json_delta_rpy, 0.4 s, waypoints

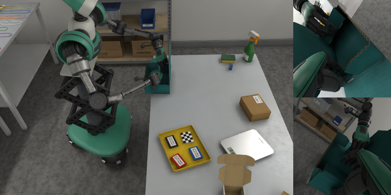R 456 -108 809, 1 24 -97, 5 97 24, 73, tips 15 3 125, 21 91 125, 4 92 125, -12 91 122, -27 92 108. L 515 84 786, 36 0 -93, -3 100 -1, 0, tips 16 -44 123, 16 -55 126, 6 -45 62, -10 -43 56, -22 -42 51. Base. Camera 534 -1372 1917, -8 71 -70, 100 5 -6

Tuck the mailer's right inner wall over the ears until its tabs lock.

{"right": {"position": {"x": 3.0, "y": -2.5, "z": 2.8}, "rotation": {"roll": 2.0, "pitch": 0.0, "yaw": 0.1}, "grip": 0.32, "thumb": {"thumb_x": 1.8, "thumb_y": 32.2, "thumb_z": -3.6}, "index": {"index_x": 0.0, "index_y": -16.5, "index_z": 0.0}, "middle": {"middle_x": 0.0, "middle_y": -10.5, "middle_z": -1.0}, "ring": {"ring_x": 0.0, "ring_y": -5.8, "ring_z": 0.0}, "little": {"little_x": 0.1, "little_y": -3.6, "little_z": 1.2}}, "left": {"position": {"x": 0.4, "y": 3.6, "z": -20.2}, "rotation": {"roll": 0.7, "pitch": 1.2, "yaw": 0.3}, "thumb": {"thumb_x": 4.8, "thumb_y": -33.0, "thumb_z": -19.8}, "index": {"index_x": 8.4, "index_y": 38.5, "index_z": -23.7}, "middle": {"middle_x": 0.0, "middle_y": 0.5, "middle_z": 0.4}, "ring": {"ring_x": -0.2, "ring_y": 0.6, "ring_z": -0.2}, "little": {"little_x": 0.3, "little_y": 0.0, "little_z": -0.1}}, "base": {"forward": -0.2, "left": -0.5, "turn_left": 0.0}}
